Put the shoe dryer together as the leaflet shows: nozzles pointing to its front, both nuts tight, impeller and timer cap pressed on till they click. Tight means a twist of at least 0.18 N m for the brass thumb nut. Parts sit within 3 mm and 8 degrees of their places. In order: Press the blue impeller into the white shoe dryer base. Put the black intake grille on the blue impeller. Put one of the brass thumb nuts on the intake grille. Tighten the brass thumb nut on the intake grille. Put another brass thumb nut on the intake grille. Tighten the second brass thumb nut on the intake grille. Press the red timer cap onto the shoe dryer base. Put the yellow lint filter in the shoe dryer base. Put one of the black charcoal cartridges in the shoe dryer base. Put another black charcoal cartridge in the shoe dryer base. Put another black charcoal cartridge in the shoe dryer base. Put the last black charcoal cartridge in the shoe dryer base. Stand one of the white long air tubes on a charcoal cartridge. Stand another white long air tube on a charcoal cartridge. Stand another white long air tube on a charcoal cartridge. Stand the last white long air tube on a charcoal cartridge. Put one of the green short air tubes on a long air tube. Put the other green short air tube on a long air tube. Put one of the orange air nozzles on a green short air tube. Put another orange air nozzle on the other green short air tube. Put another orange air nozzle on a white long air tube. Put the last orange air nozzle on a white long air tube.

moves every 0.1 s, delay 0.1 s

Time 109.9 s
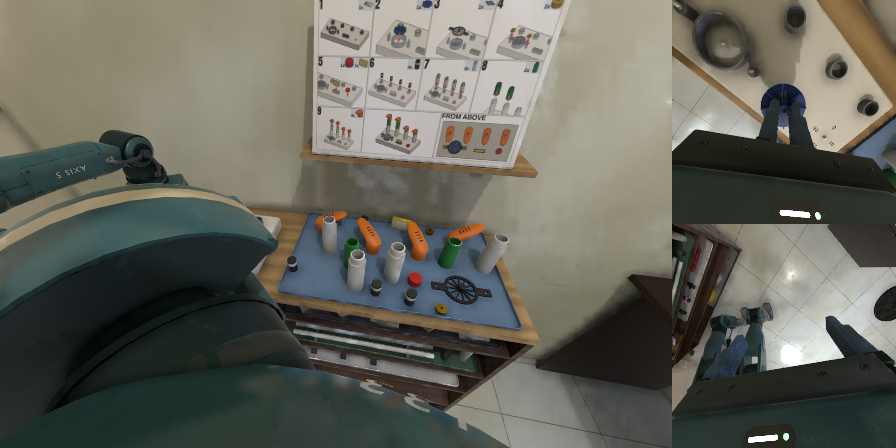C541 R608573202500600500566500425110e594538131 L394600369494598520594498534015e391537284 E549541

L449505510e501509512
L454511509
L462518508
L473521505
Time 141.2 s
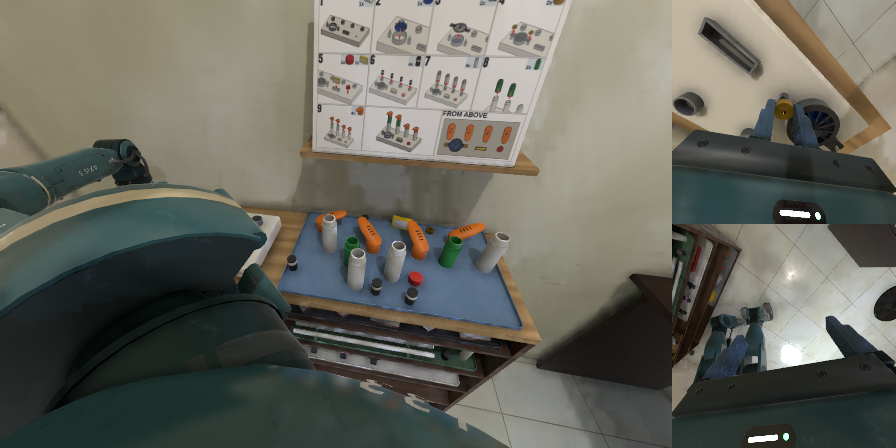C541 R608571202500600500566500425110e595538131 L383610371501600500405501469024e393543297 E549541

L501500500500499500510
hold
hold
L500500500500496499500
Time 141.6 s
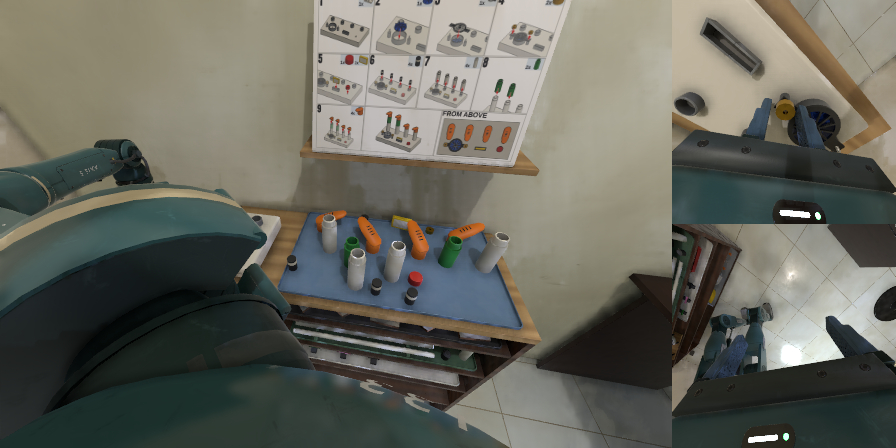C541 R608571202500600500566500425110e595538131 L383610371500600500405501468034e393543297 E549541

L500500500500477500500
L500500500500456500500e500500498
L500500500500445500500
L500500500500443500500
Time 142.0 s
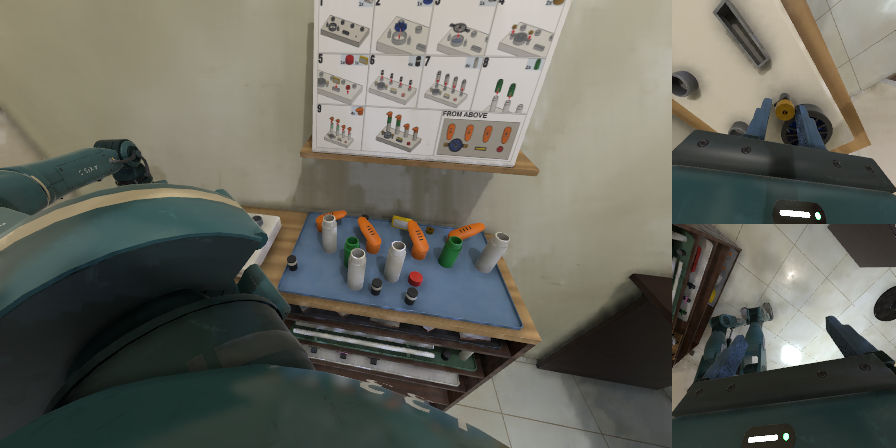C541 R608571202500600500566500425110e595538131 L383611371501600500420501440034e393543297 E549541

L500500500500443501500e500499499
L500500500500442501500
L500500500500442500500e500500499
L500500500500443500500
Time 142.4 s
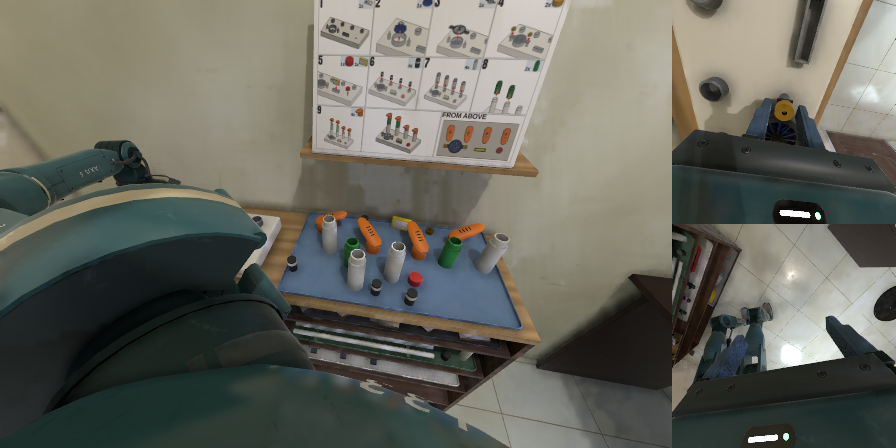C541 R608572202500600500566500425110e595538131 L383611371501600501500501400034e393543297 E549541

L500500500500443500500e500500500
L500500500500442500500
L500500500500442500500e500500499
L500500500500443500500
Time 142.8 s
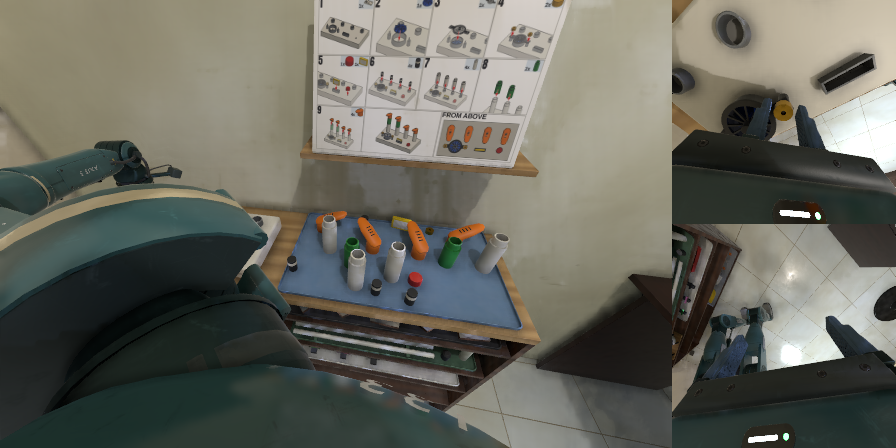C541 R608572202500600500566500425110e595538131 L383611371501600501574500432034e393542297 E549541

L500500500500443500500e500499500
L499500500499443500500
L500500500500443500500e499499501
L500500500500444500500
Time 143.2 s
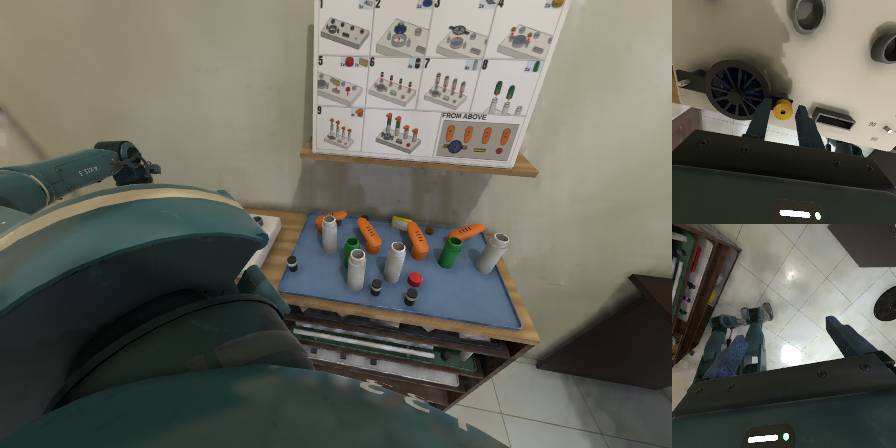C541 R608572202500600500566500425110e595539131 L383611371501600500600499509034e393541298 E549541

Re501503501 L500499500500444500500e500501499
L500499500500443500500
L500501500499443500500e500499501
L500501500499442500500
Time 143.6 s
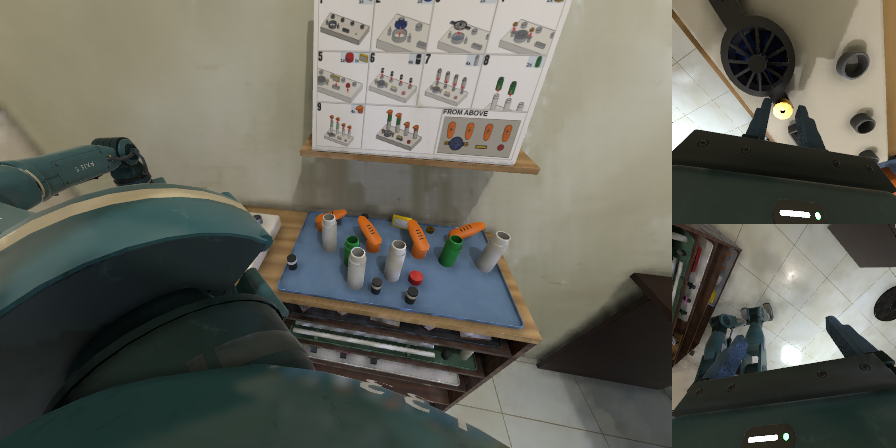C541 R608570202500600500566500425110e595538131 L383610371501600501562499579034e393540298 E549541

L500500501500443500500e500499500
L500500500500442501500
L500499500499442500500e500499500
L500500500499443500500
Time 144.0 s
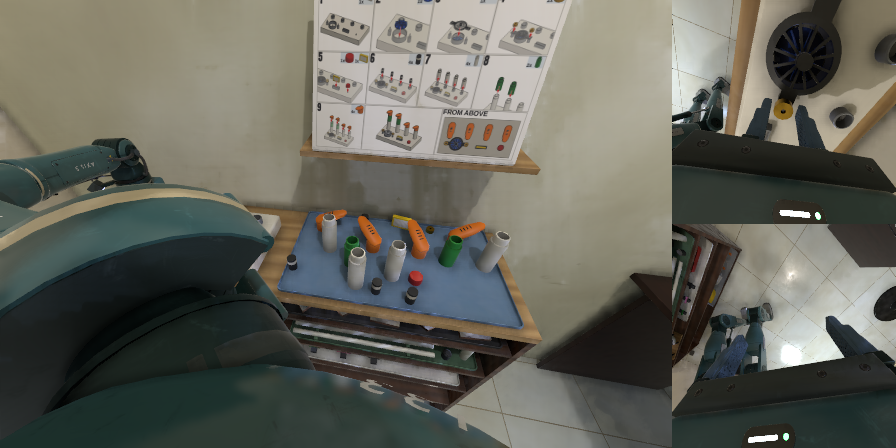C541 R608570202500600500566500425110e595538131 L383610371501600501484499599034e394539298 E549541

L500500500500443500500e499500500
L500500500500447501500
L500500499500466500500
L500501500500487500500
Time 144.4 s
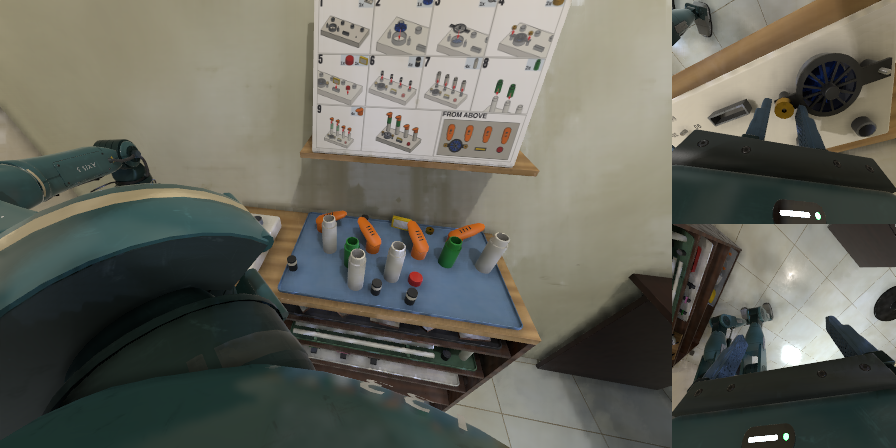C541 R608571202500600500566500425110e595538131 L383611371501600501424500564034e394539298 E549541

L500500500
L500500500500500500480
hold
hold
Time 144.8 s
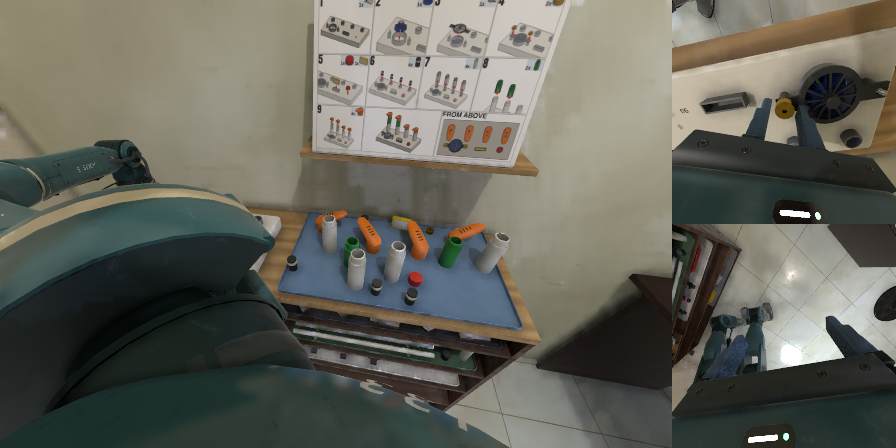C541 R608571202500600500566500425110e595538131 L383611371501600501416500555027e394539298 E549541

hold
L500500500500504500500
L500500500500523500500
L500500500500544500500e499505500
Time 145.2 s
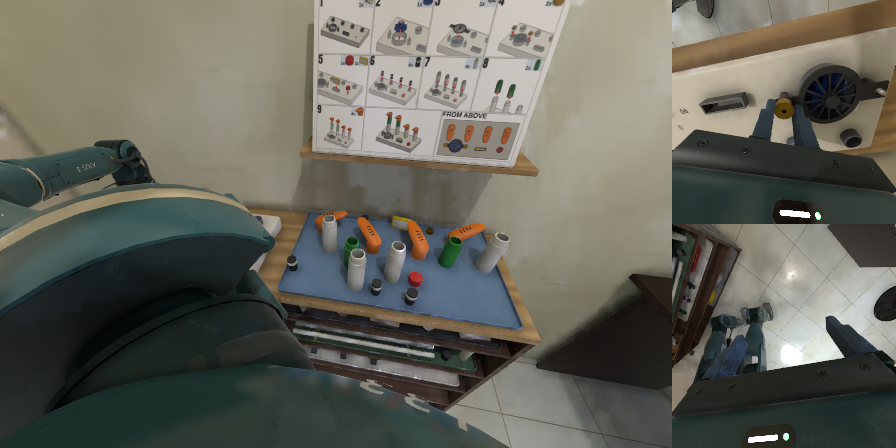C541 R608571202500600500566500425110e595538131 L383611371501600501418500557024e394539298 E549541

L500500500500555500500
L500500500500557500500
L500500500500557500500e499501500
L500500500500558500500
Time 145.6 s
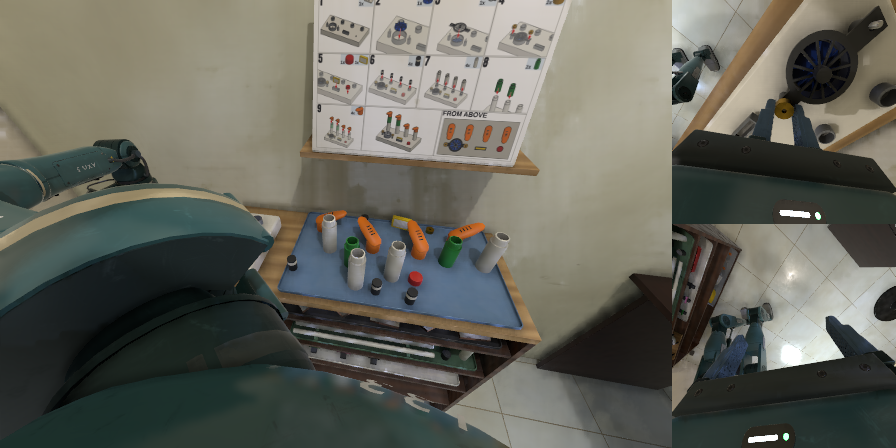C541 R608571202500600500566500425110e595538131 L383611371501600501474500597024e393539298 E549541

L500500500500557500500e499503500
L500500501500557500500
L500500501500557499500e501505499
L500500501500558499500
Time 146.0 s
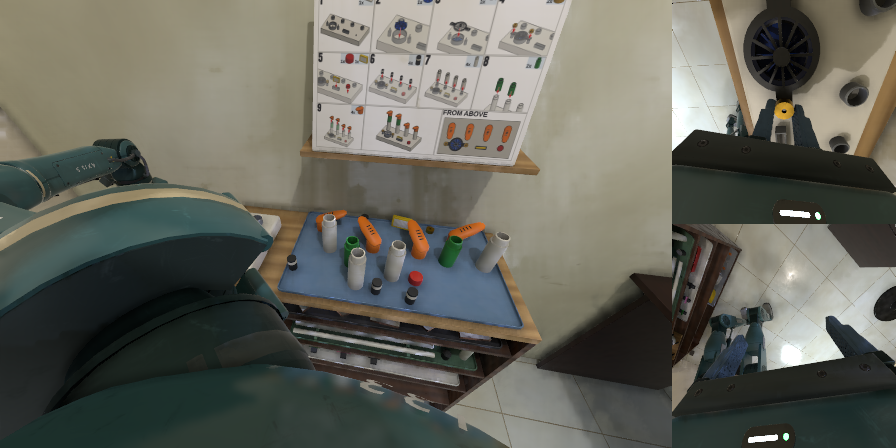C541 R608570202500600500566500425110e595538131 L383610371501600500562499579024e393540298 E549541

L500500501501558500500
L501500501501557500500e500501498
L501500501501557500500
L501500501500557499500e500504501
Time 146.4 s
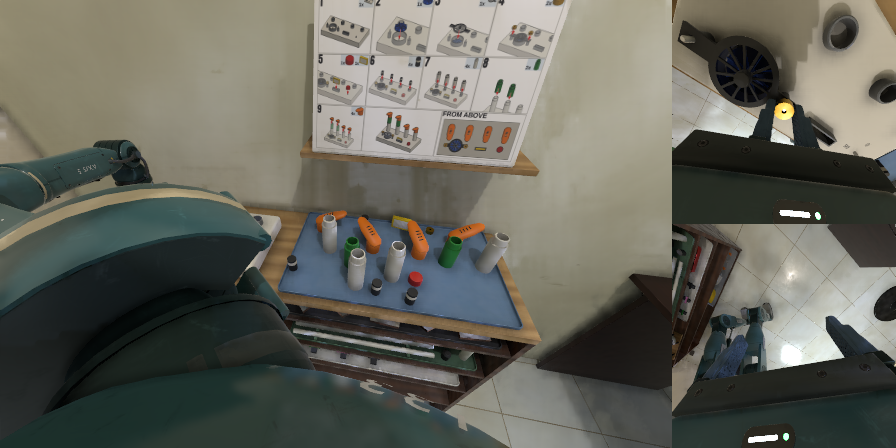C541 R608571202500600500566500425110e595538131 L383611371501600500599499517024e393541298 E549541

L501500501500557499500
L501500501500556499500
L501500501501557499500e500502499
L501500501500558499500
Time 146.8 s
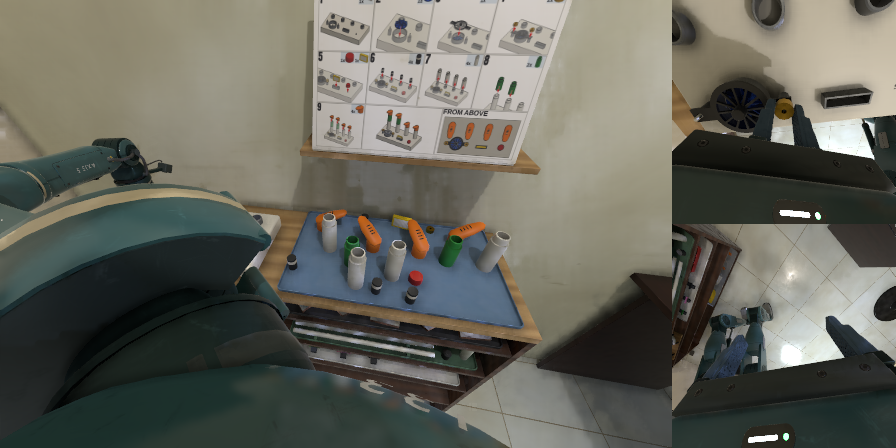C541 R608570202500600500566500425110e595538131 L383610371501600500580500440024e393541298 E549541

L502500501500558499500e500503501
Re500501500 L502500501500557499500
L502500501500557499500e500503500
Re499497499 L502500500500557499500
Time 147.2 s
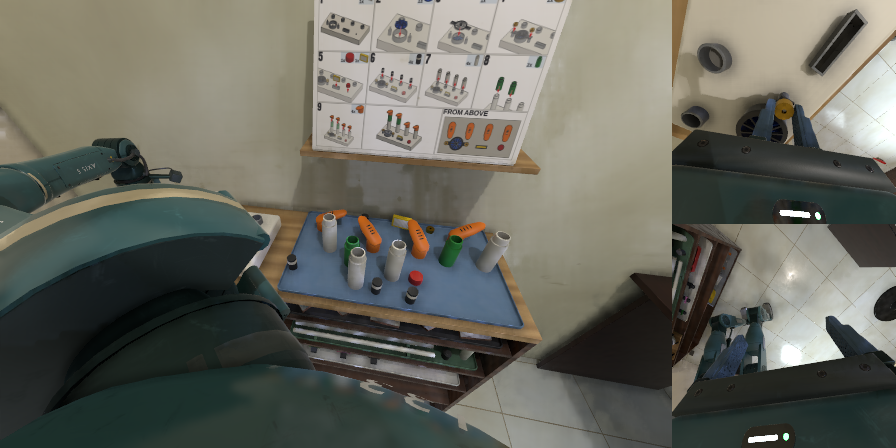C541 R608570202500600500566500425110e595538131 L383610371501600500500500400024e393542297 E549541

L502500500500558499500e500504501
L502500500500557499500
L502500500500557499500
L502500500500554499500e500503501
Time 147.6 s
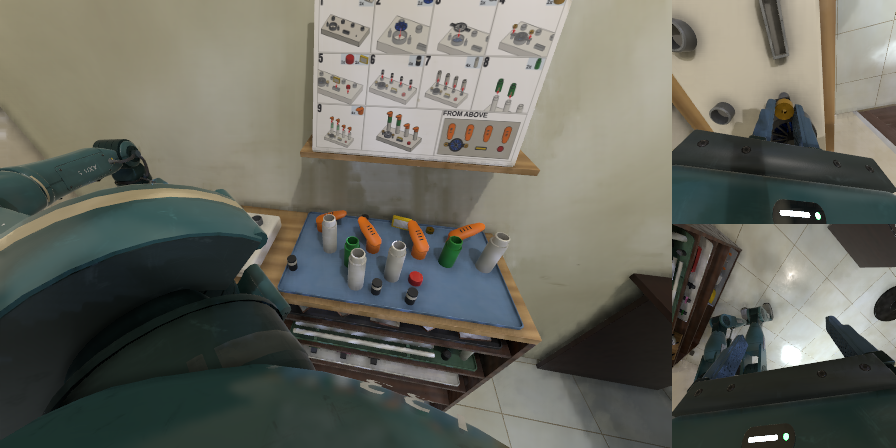C541 R608571202500600500566500425110e595538131 L383610371500600501426501432024e393542297 E549541

L502500500500535499500
hold
hold
hold
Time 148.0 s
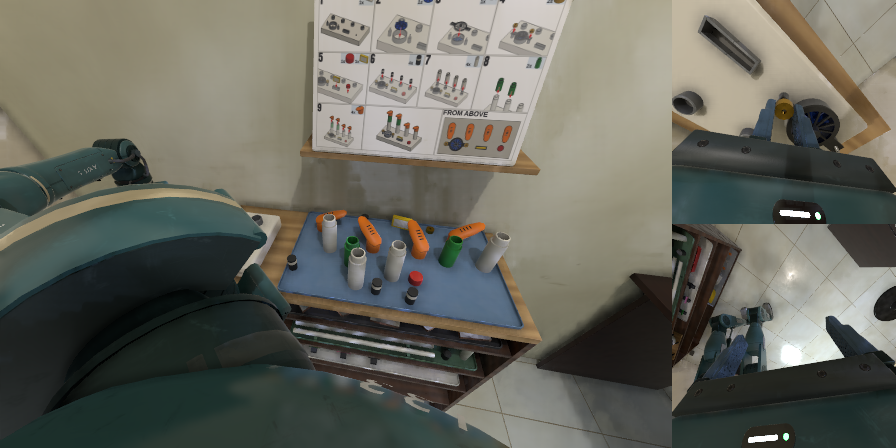C541 R608570202500600500566500425110e595538131 L383610371501600500405501468024e393543297 E549541

L501500500500500499514
L501500500500500499510
hold
hold
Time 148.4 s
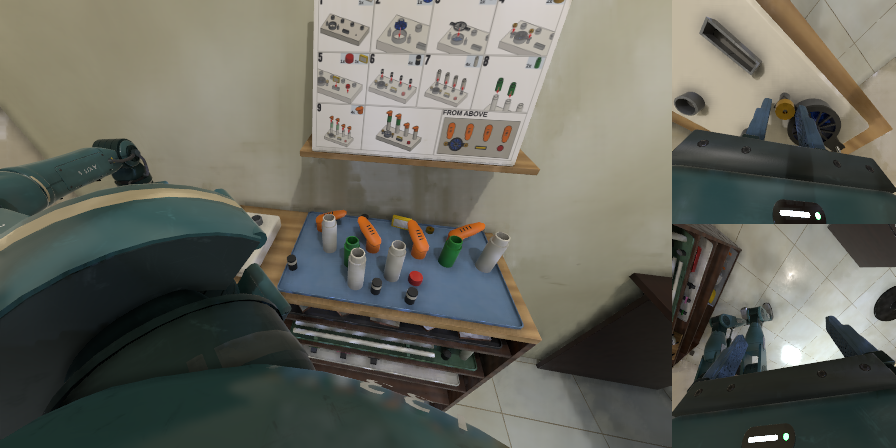C541 R608570202500600500566500425110e595538131 L383610371501600501405501468034e393543297 E549541

L500500500500487500500
L500500500500465500500
L500500500500450501500e500499500
L500500500499444501500
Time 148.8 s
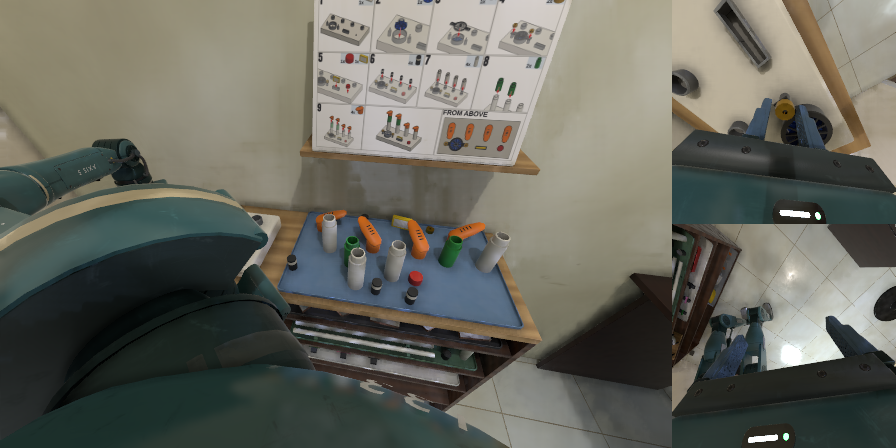C541 R608571202500600500566500425110e595538131 L383610371501600501426501432034e393543297 E549541

L500500500500443500500
L500501500500443500500e500500499
L500500499500443500500
L500500500500443500500e500500499
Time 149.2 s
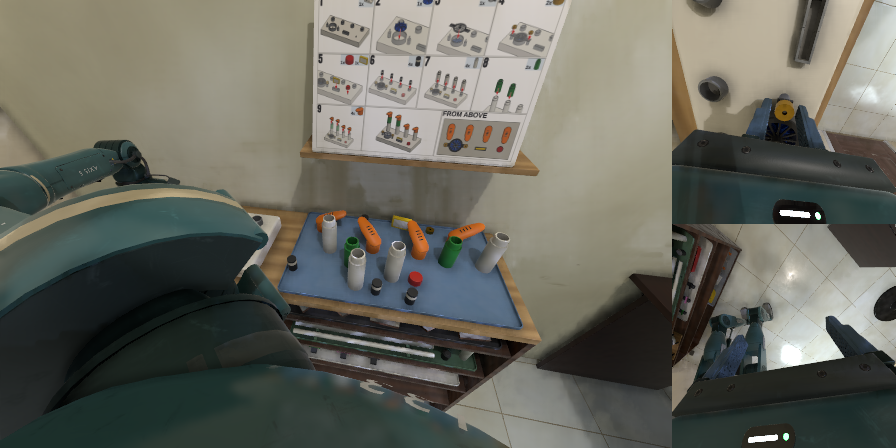C541 R608571202500600500566500425110e595538131 L383611371501600500490501401034e393542298 E549541

L500500500500443500500
L500500500500443500500e500500499
L500500500499444500500
L500500500500442500500e500499499
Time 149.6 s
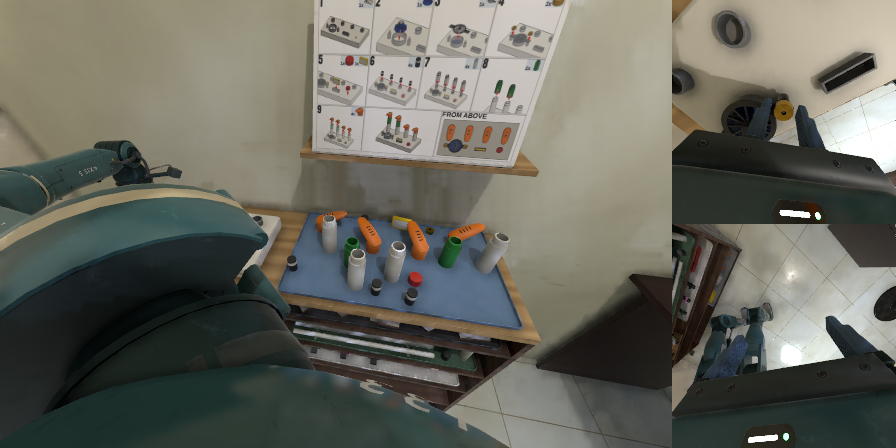C541 R608571202500600500566500425110e595538131 L383611371501600500573499432034e393542298 E549541

L500500500500443501500
L500500500500443500500e500502499
Re501504501 L500500500500443500500
L500500500500442500500
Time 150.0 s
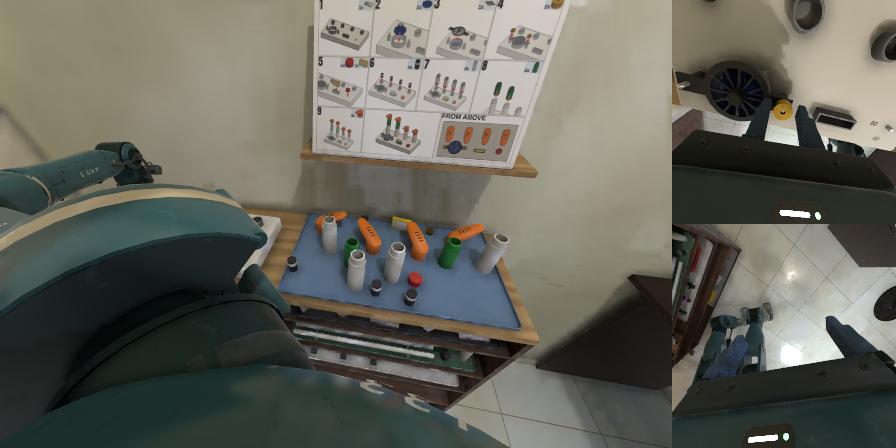C541 R608572202500600500566500425110e594538131 L383612371501600501600499497034e393543298 E549541

L500500500499442500500
L500499500499443500500
L500500500500443500500
L500500500500443501500e500496501
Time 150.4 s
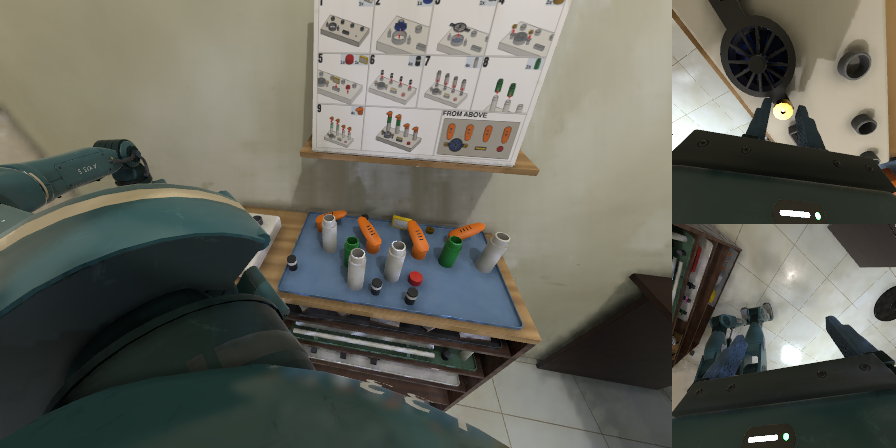C541 R608571202500600500566500425110e595538131 L383611371501600500569499572034e393541298 E549541

L500500500500444500500
L500500500500443500500e501501501
L499500500499443500500
L500500500499443500500
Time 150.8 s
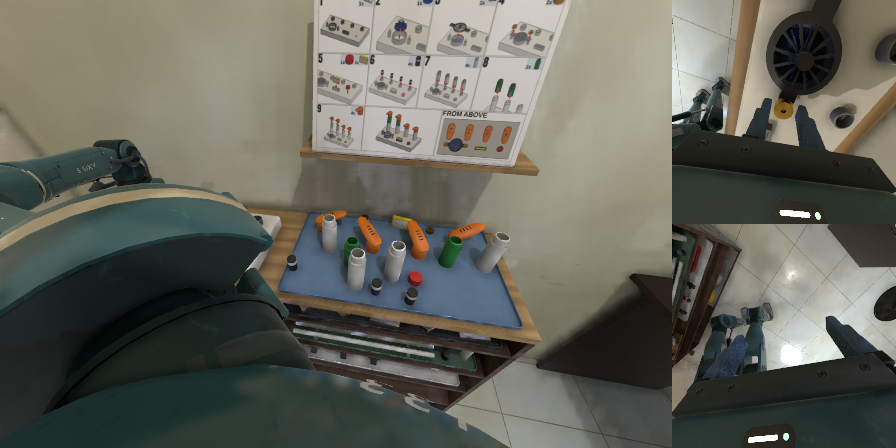C541 R608571202500600500566500425110e595538131 L383611371501600501494499600034e393540298 E549541

L500500500500443500500e499499500
L500500500500443500500
L500500500500456500500
L500500500500477500500
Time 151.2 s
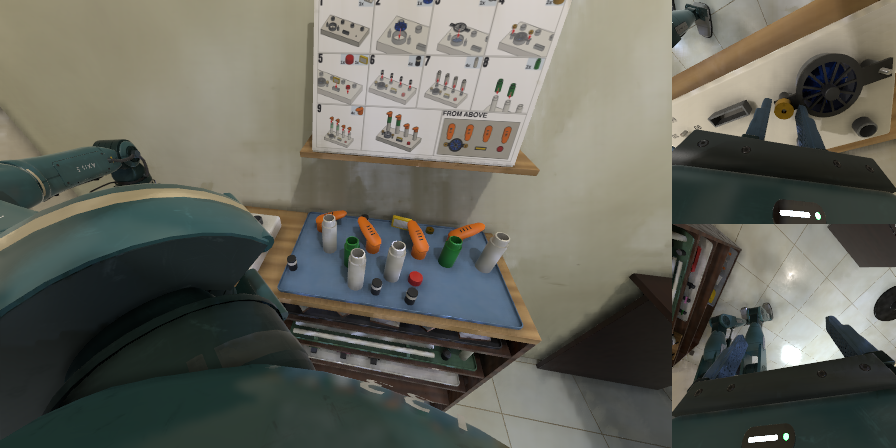C541 R608571202500600500566500425110e595538131 L383611371501600501420501561034e394539298 E549541

L500500500500493500500
hold
L500500500500501500480
hold
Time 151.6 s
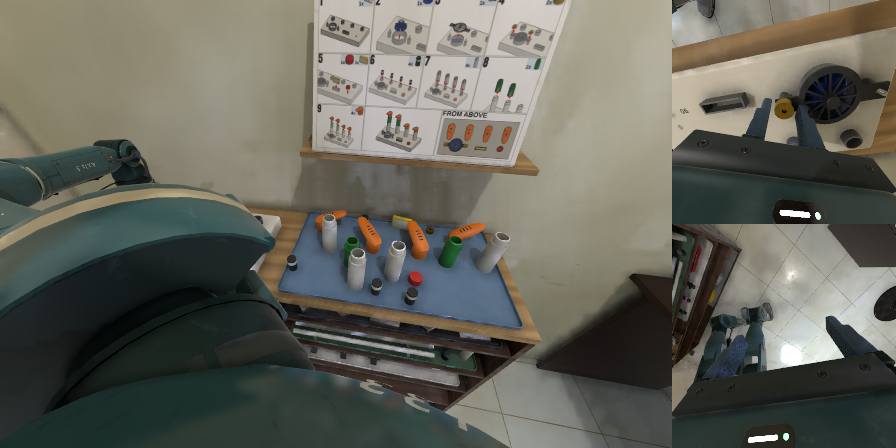C541 R608571202500600500566500425110e595538131 L383611371501600501417501556029e394539298 E549541

hold
hold
L500500500500512500500
L500500500500534500500e499504499
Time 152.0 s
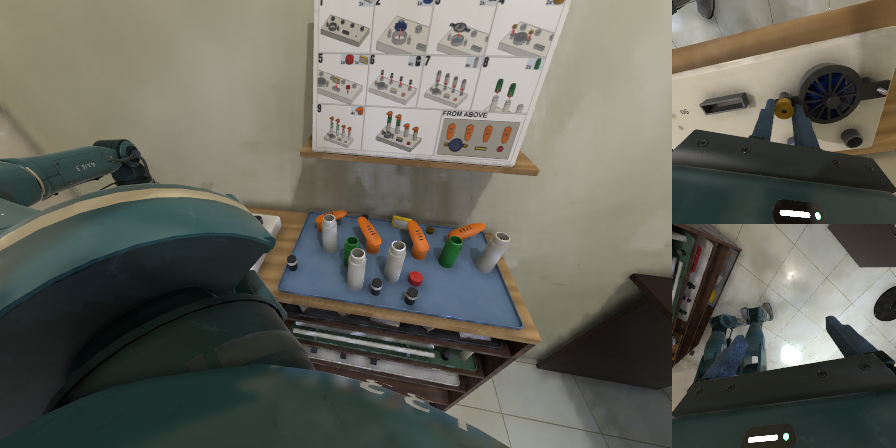C541 R608571202500600500566500425110e595538131 L383611371501600501418501557025e394539298 E549541

L500500500500551500500
L500500500500556500500
L500500500500557500500e499502499
L500500500500557500500
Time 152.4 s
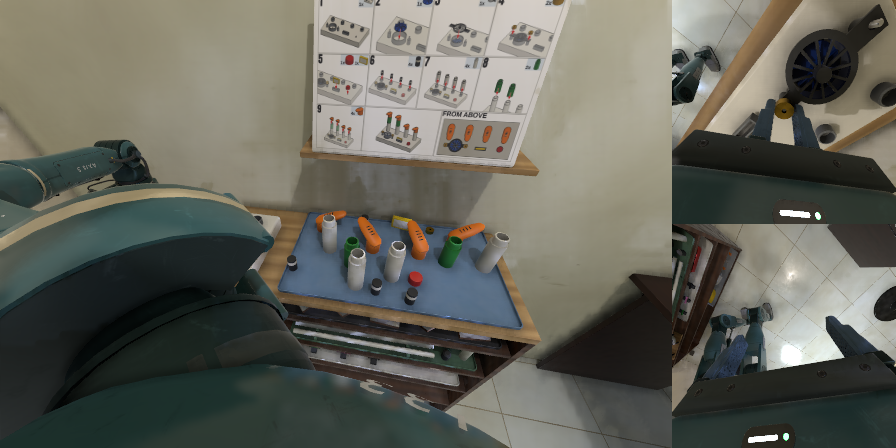C541 R608571202500600500566500425110e595538131 L383611371501600500475500597025e394539298 E549541

L500500500500557500500e501505499
L500500501501557500500
L500500501501558500500
L500500501500557499500e501501500
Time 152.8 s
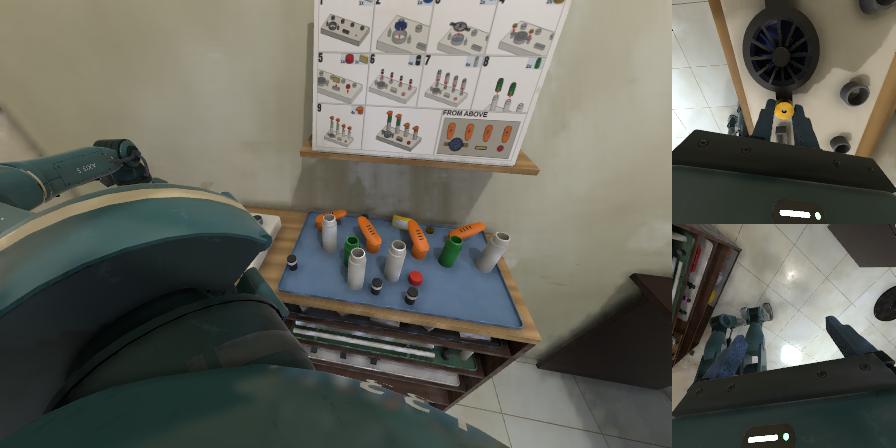C541 R608571202500600500566500425110e595538131 L383610371501600500555499584025e393540298 E549541

L500500501500557499500
L500500501501557500500e499503499
Re500501500 L500500501501557500500
L501500502501558499500e500505500
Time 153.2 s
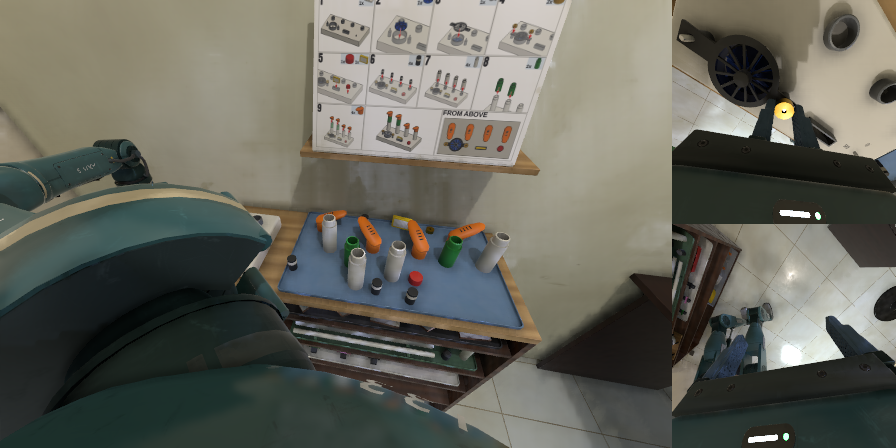C541 R608570202500600500566500425110e595538131 L383610371501600500600499507025e393540298 E549541

L501500502500557499500
L501500501501556499500
L501500500501557500500e499502500
Re500499500 L501500500500557500500
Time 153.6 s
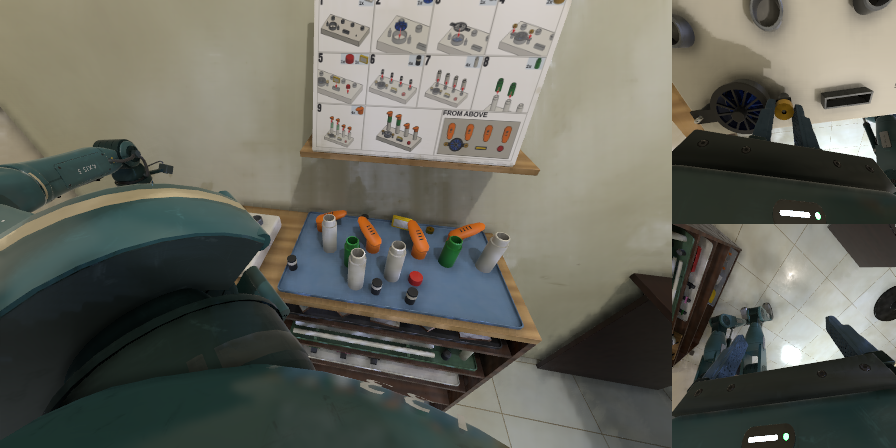C541 R608570202500600500566500425110e595538131 L383610371501600501573500431024e393541298 E549541

L501500500500558500500e500503500
L501500500500557499500
L501500500500557499500e500504501
L501500500500557499500
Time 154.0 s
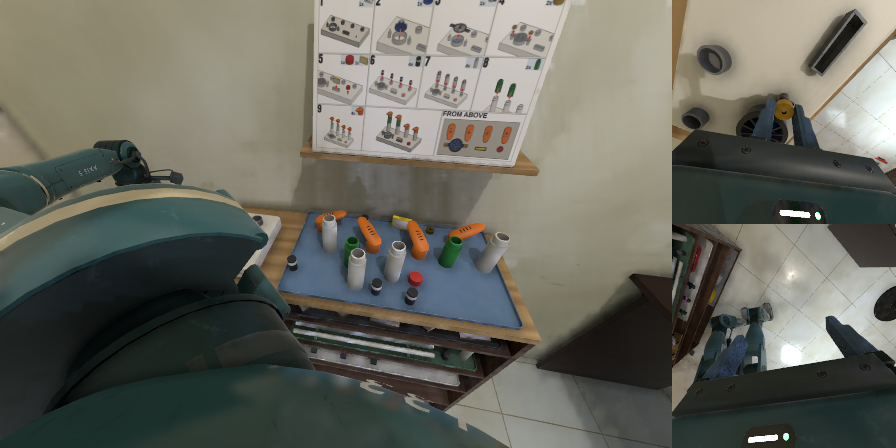C541 R608571202500600500566500425110e595538131 L383611371501600500509500400024e393542297 E549541

L501500500500558499500
L501500500500557500500e500502500
L501500501500558500500
L501500501500556499500
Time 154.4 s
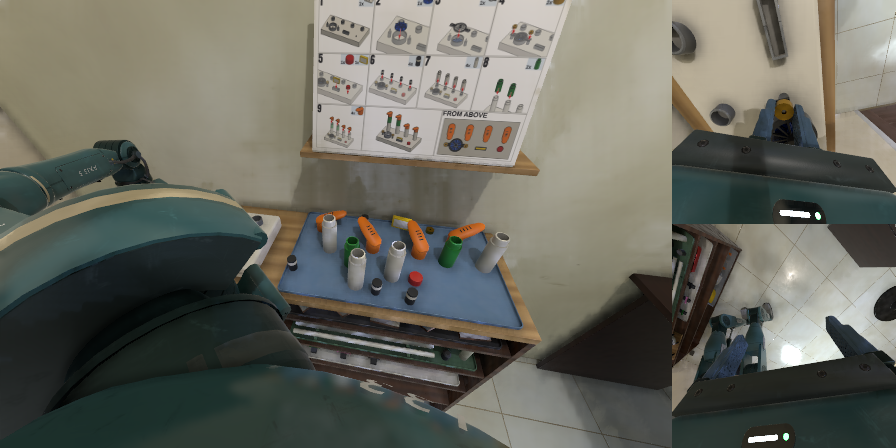C541 R608571202500600500566500425110e595538131 L383611371501600500425501434024e393543297 E549541

L501500501500544499500e500502501
Re500500500 L501500500500523500500
Le500501499
hold
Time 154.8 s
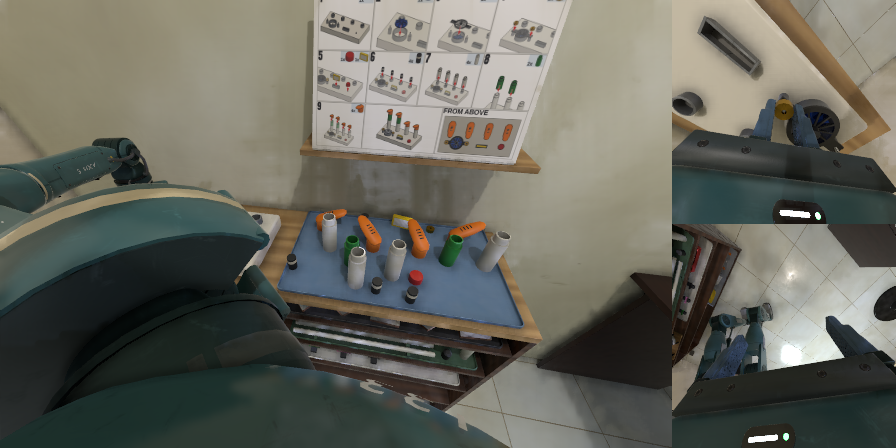C541 R608571202500600500566500425110e595538131 L383611371501600500405501468024e393543297 E549541

L501500501500500499500
hold
hold
hold
L501500501501500500514
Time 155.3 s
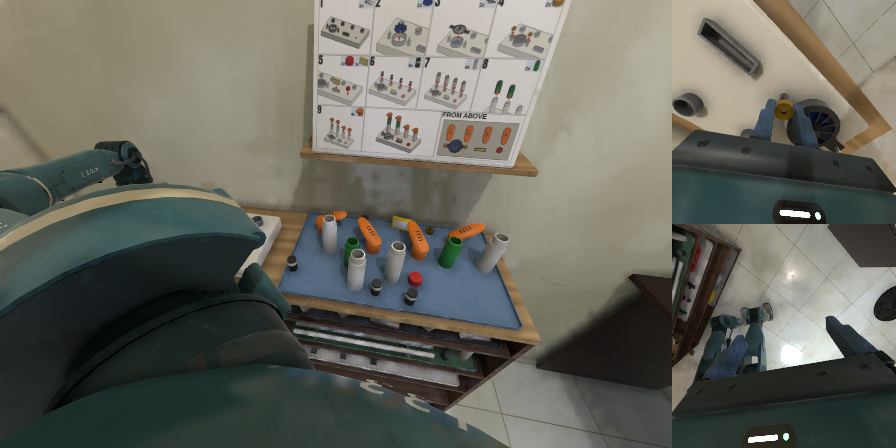C541 R608571202500600500566500425110e595538131 L383611371501600500405501469024e394543298 E549541

L501500501501500500510
L500500500500499500500
hold
L500500500500487500500
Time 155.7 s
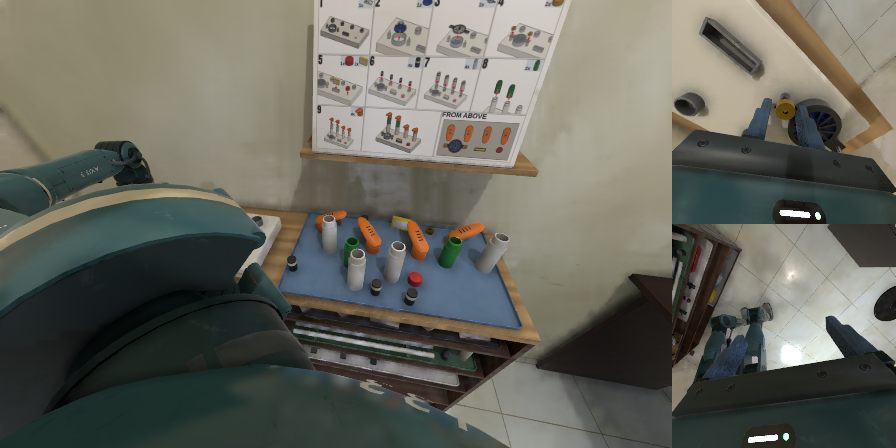C541 R608571202500600500566500425110e595538131 L383611371501600500405501468034e393543298 E549541

L500500500500466500500e500501498
L500500500500450500500
L500500500500443500500
L500500500500443500500e500500499
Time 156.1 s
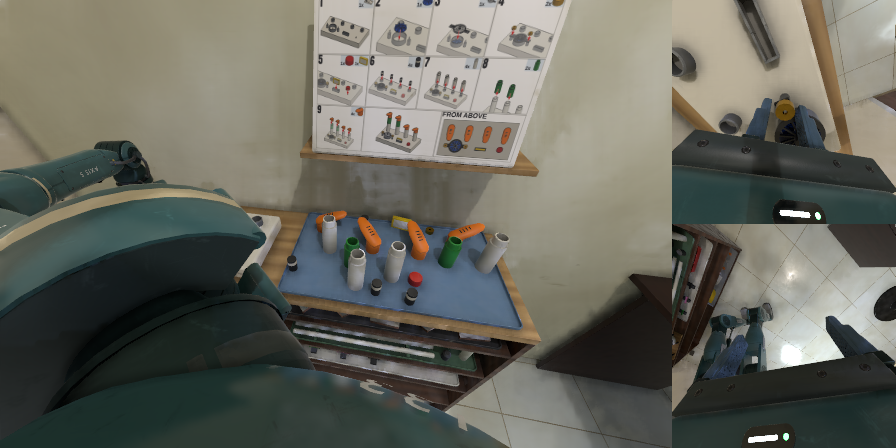C541 R608571202500600500566500425110e595538131 L383611371501600501433501426034e393543297 E549541

L500500499500442500500
L500501499500443500500
L500501500499443500500e500500502
Re501503501 L500500501499443500500
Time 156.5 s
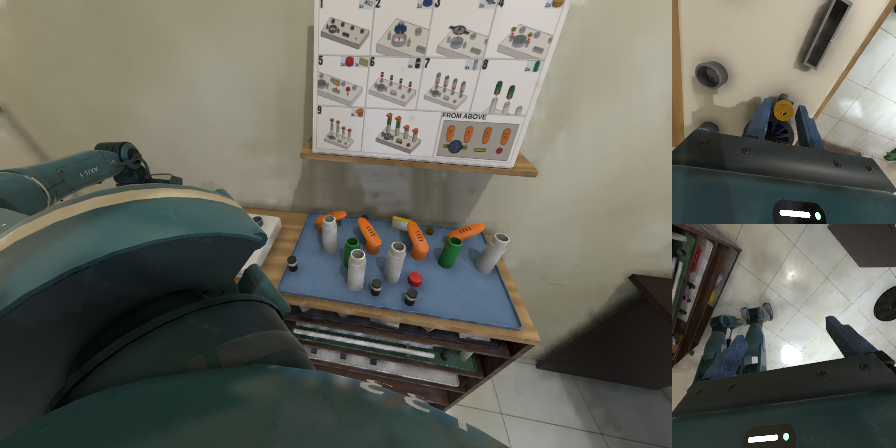C541 R608571202500600500566500425110e595538131 L383612371501600501510501401034e393543297 E549541

L500499500500443500500e500500499
Re499496499 L500499500500442500500
L500501499500442500500
L500500500500443501500
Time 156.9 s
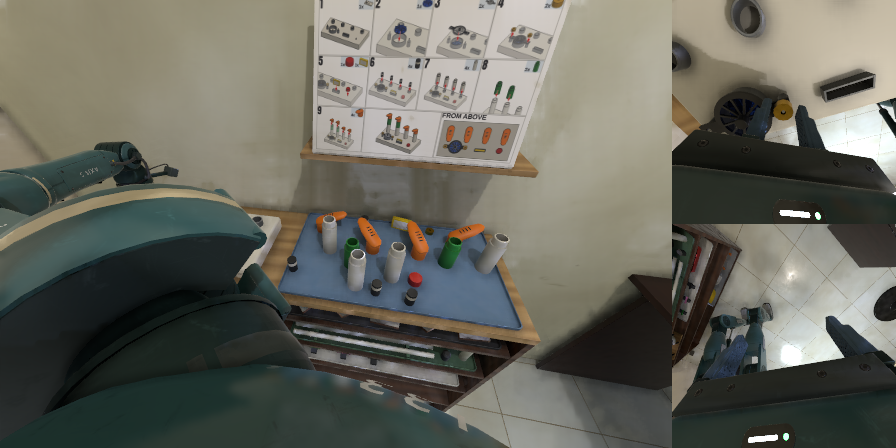C541 R608571202500600500566500425110e595538131 L384611371502600500586499449034e393543298 E549541

L500499500500443501500e500497499
L500500500500443500500
L500501500500443500500e500500500
L500501500499442500500
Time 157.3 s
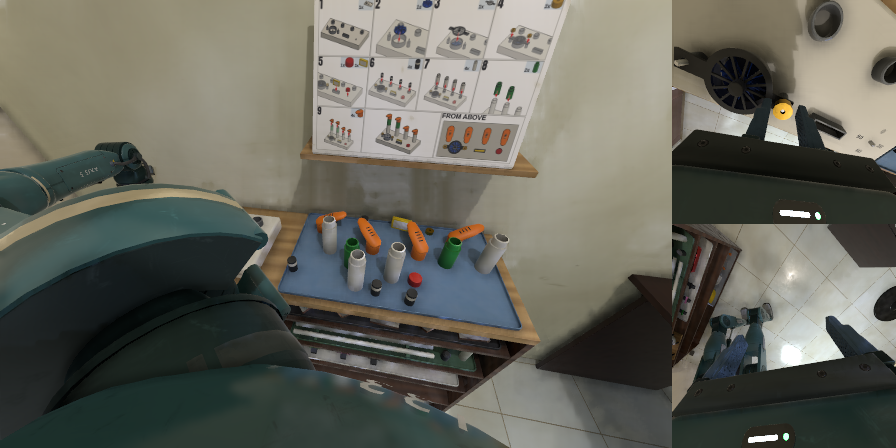C541 R608572202500600500566500425110e595538131 L383612371501600501598499518034e393542297 E549541

L500499501500443500500e500500501
L500499501500442500500
L500500500500443500500
L500500500499443500500e500497501
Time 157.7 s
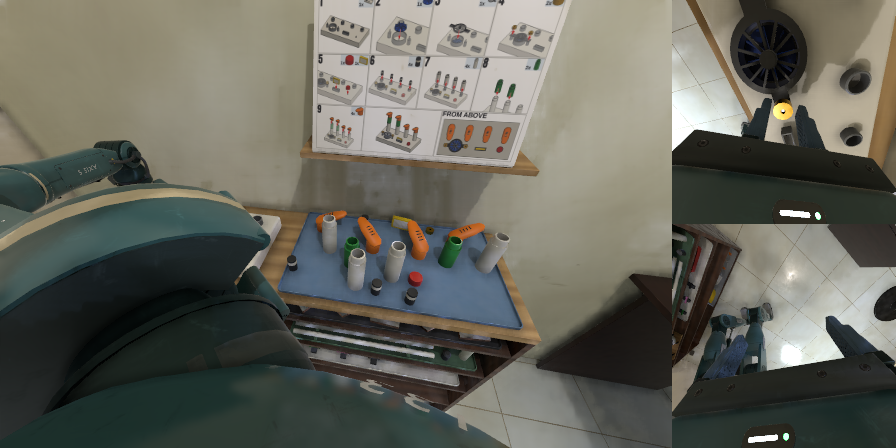C541 R608571202500600500566500425110e595538131 L383611372501600501544499590034e393541298 E549541

L500500499499443500500
L500500500500443500500e499499500
L500500500500442501500e499499499
L500500500500442500500
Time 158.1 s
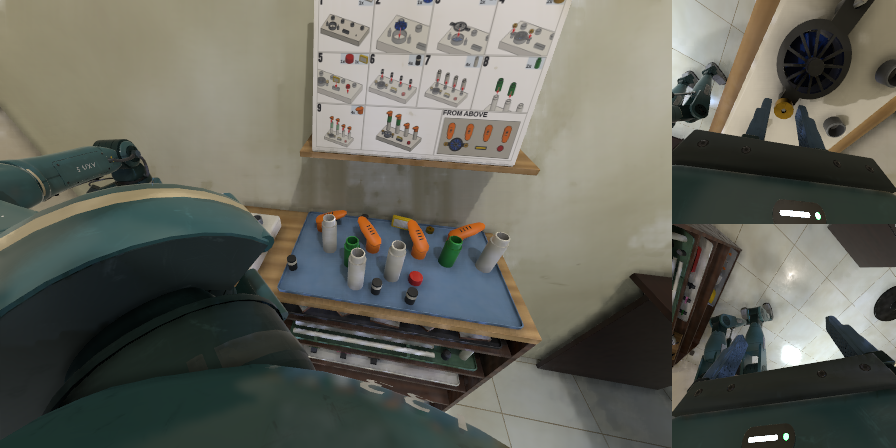C541 R608571202500600500566500425110e595538131 L383611371501600501464500593034e393540298 E549541

L500500500499443500500e500499501
L500500500499456500500
L500500500500477500500
hold
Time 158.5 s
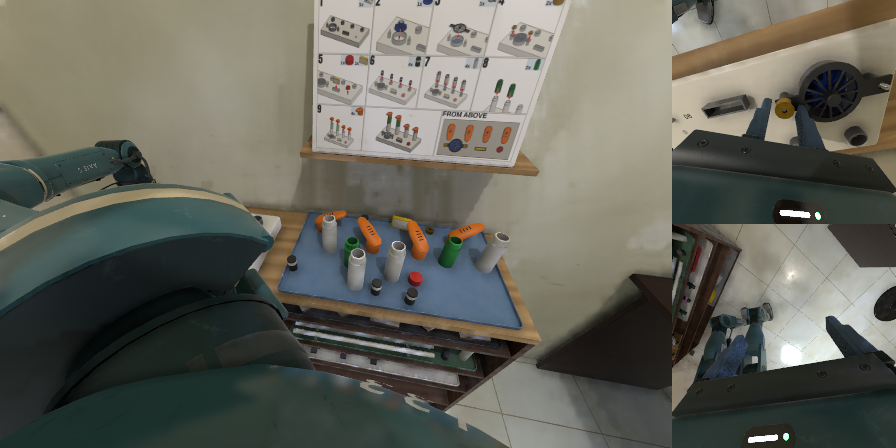C541 R608571202500600500566500425110e595538131 L383611371501600500417501556034e394539298 E549541

hold
L500500500500500500480
hold
hold
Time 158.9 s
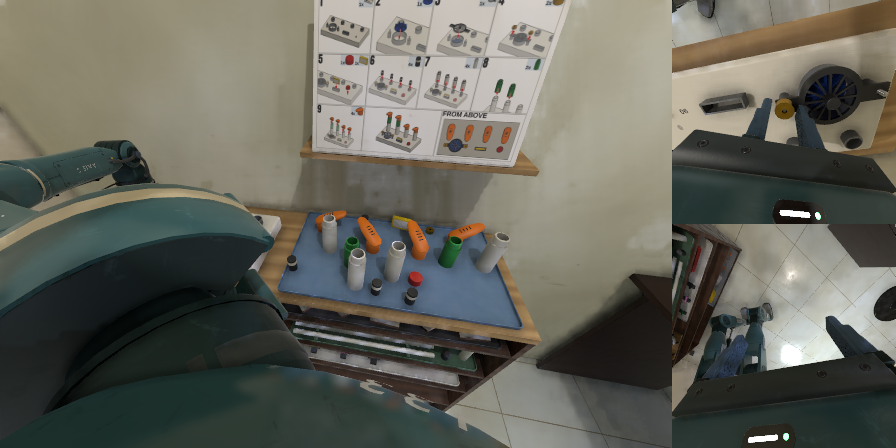C541 R608571202500600500566500425110e595538131 L383611371501600501416500555025e394539298 E549541

hold
hold
hold
L500500500500513500500
L500500500500535500500
